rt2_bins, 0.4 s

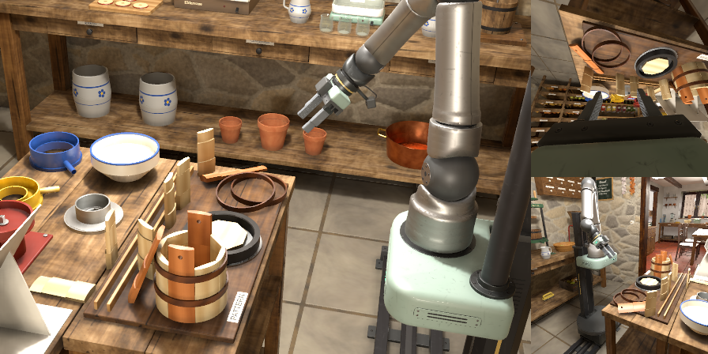R 383 -260 265, 64 18 -75, -32 95 -5, 63. Base. Camera 187 1356 1042, 15 -85 -50, -98 -20 4

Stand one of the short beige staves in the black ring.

0 185 156 115 120 139 183 141 128 128 128
